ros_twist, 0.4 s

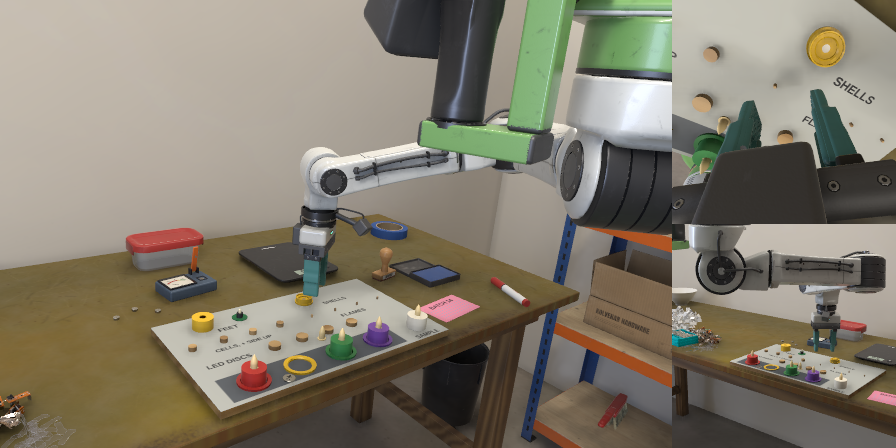R 832 -126 822, 0 0 -100, 43 -91 0, 47. Camera 247 626 1234, 56 -77 -29, -79 -60 7

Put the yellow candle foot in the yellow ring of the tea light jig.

twist: {linear: {x: 0.109, y: -0.066, z: -0.083}, angular: {x: 0.00, y: 0.00, z: 0.00}}
gripper: {position: 0.047}
